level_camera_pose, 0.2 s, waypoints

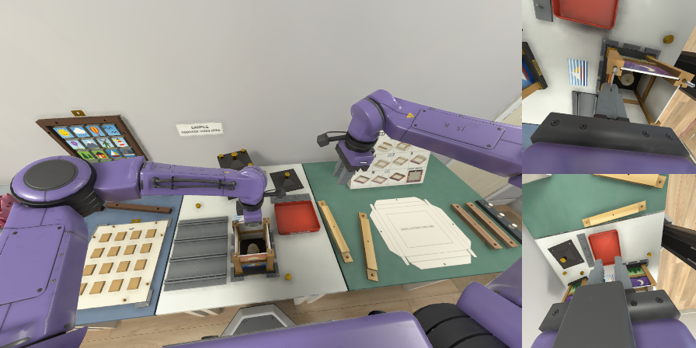R 242 398 351, 0 100 0, 9 0 -100, 22. L -27 545 277, 0 100 0, 10 0 -100, 2. Base. Camera 701, 0 74 67, 100 0 0
R561599338500600500509500400022 L493636319500600500510500400002 B500500500

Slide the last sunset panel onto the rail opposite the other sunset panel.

L493636319500600500510500401014
